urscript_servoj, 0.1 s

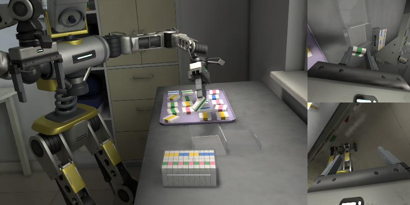R joints -6 113 33 114 -58 102 -144, 316 -342 308, 0 0 -100, 0 -100 0, 110. L joints 88 61 -91 101 -75 49 44, 513 184 146, 34 -57 -75, 6 -78 62, 37. Torso joints 369. Base. Camera 1012 -796 518, -56 76 -33, 82 57 -8
servoj([-0.1080, 1.9720, 0.5752, 1.9967, -1.0088, 1.7846, -2.5138]) # right
rq_move(0) # right
servoj([1.5377, 1.0683, -1.5944, 1.7715, -1.3017, 0.8486, 0.7643]) # left
rq_move(168) # left
set_torso([0.369])
set_base([0.000, 0.000, 0.0000])

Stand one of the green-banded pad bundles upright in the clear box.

servoj([-0.1070, 1.9765, 0.5781, 1.9915, -1.0038, 1.7878, -2.5155]) # right
servoj([1.5669, 1.0278, -1.6302, 1.7477, -1.3134, 0.8208, 0.6375]) # left
rq_move(171) # left
set_torso([0.366])
set_base([0.000, 0.000, 0.0001])
